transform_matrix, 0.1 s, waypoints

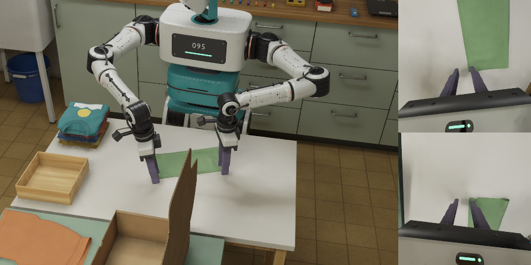R 553 -37 31, -5 18 -98, -94 -33 -1, 39. L 444 174 31, 0 0 -100, -90 -43 0, 36. Base. Camera 1808 392 1184, -79 -18 -59, -25 97 3
right matrix: 0.323 -0.945 -0.054 0.553 -0.928 -0.327 0.176 -0.037 -0.184 -0.006 -0.983 0.031; gripper: 0.039
left matrix: 0.432 -0.902 -0.001 0.444 -0.902 -0.432 0.002 0.174 -0.002 0.000 -1.000 0.031; gripper: 0.036
base: 0.000 0.000 0.000

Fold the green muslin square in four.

right matrix: 0.421 -0.907 -0.031 0.554 -0.891 -0.420 0.175 -0.034 -0.172 -0.046 -0.984 0.051; gripper: 0.033
left matrix: 0.367 -0.930 0.000 0.449 -0.930 -0.367 -0.005 0.171 0.005 0.001 -1.000 0.052
